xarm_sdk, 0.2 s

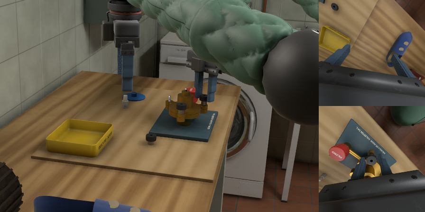R 516 -368 101, 0 0 -100, -56 83 0, 34. L 764 -57 247, 0 0 -100, 0 100 0, 110. Camera 854 987 553, -15 -93 -33, -99 14 4
right.set_servo_cartesian([516.3, -368.1, 100.7, 179.8, -0.1, -145.6])
right.set_gripper_position(265)
left.set_servo_cartesian([764.3, -56.8, 247.3, 179.8, -0.1, 180.0])
left.set_gripper_position(850)

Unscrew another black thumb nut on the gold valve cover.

right.set_servo_cartesian([515.8, -368.1, 101.0, 179.7, -0.1, -174.6])
left.set_servo_cartesian([764.4, -57.1, 247.3, 179.9, -0.1, 180.0])
